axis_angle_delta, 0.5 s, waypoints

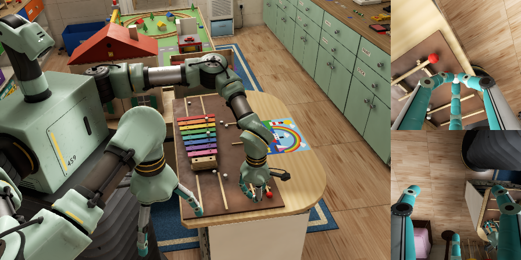R 428 -149 298, 0 0 -100, 0 100 0, 142, tips 0 -82 147, 71 41 147, -71 41 147. L 563 190 54, 0 0 -100, 44 -90 0, 8, tips 0 12 146, 10 -6 146, -10 -6 146. Base. Camera 701 -541 863, -33 74 -59, 93 35 -7

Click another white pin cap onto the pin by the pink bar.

right position: -0.1 0.1 0.0; rotation: -0.16 -0.99 0.03 0.1
left position: -9.9 8.5 5.1; rotation: 0.22 0.97 0.07 0.1; gripper: 0.0; thumb: 0.0 -1.2 -0.7; index: -1.6 0.9 -1.0; middle: 1.6 0.9 -1.0
base: 0.0 0.0 0.0
